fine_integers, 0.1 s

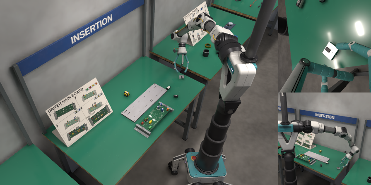R 147 -628 60, 2 64 -77, -3 -76 -64, 70, tips 0 53 154, 30 18 200, -30 17 200. Base. Camera 578 1031 1513, -3 -70 -71, -100 4 0
14728,-62835,6047,-24418,436,-142,6961,0,5325,15432,3049,1796,20002,-3032,1742,19985,0,0,0

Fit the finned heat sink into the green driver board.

14656,-61723,4149,-24424,434,-129,6988,0,5334,15419,3061,1816,20000,-3055,1742,19982,-3,5,0
